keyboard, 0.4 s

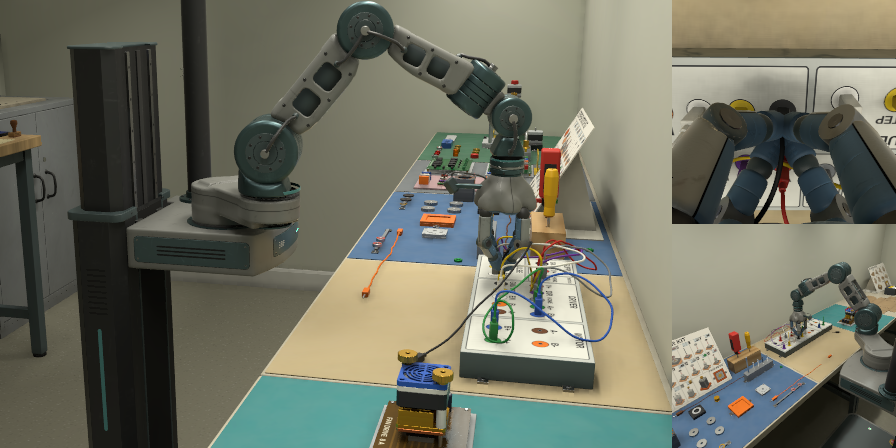R 303 440 1481, 1 100 0, 84 -1 55, 0, tips 0 -9 158, 8 0 157, 0 9 158, -11 0 158. Base. Camera 525, 0 24 97, 100 -1 0

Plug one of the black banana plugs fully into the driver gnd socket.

> r13 z37 thumb 0 -37 13 index 50 0 21 middle 0 50 22 ring -47 0 21
